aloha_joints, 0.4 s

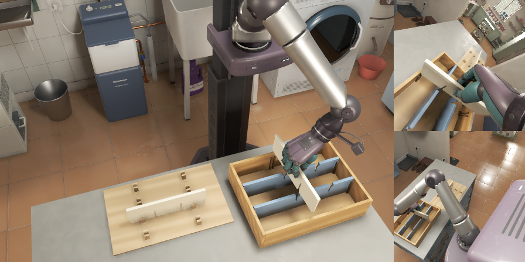R joints 23 53 39 95 105 -74 -45, 545 -75 165, -5 -2 -100, 9 -100 1, 0, tips 16 38 125, 22 53 126, 4 53 125, -12 51 122, -27 53 109. Torso joints 842. Base. Camera 1086 -565 1106, -63 22 -74, 35 94 -3
[0.406, 0.926, 0.687, 1.665, 1.832, -1.289, -0.779, 0.00, 0.016, 0.038, 0.125, 0.022, 0.053, 0.126, 0.004, 0.053, 0.125, -0.012, 0.051, 0.122, -0.027, 0.053, 0.109, 0.842, 0.000, 0.000, 0.000]

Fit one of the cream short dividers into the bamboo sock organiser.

[0.383, 0.989, 0.668, 1.599, 1.860, -1.327, -0.786, 0.00, 0.016, 0.052, 0.119, 0.020, 0.043, 0.123, 0.004, 0.052, 0.124, -0.012, 0.049, 0.121, -0.027, 0.053, 0.109, 0.842, 0.000, 0.000, 0.000]
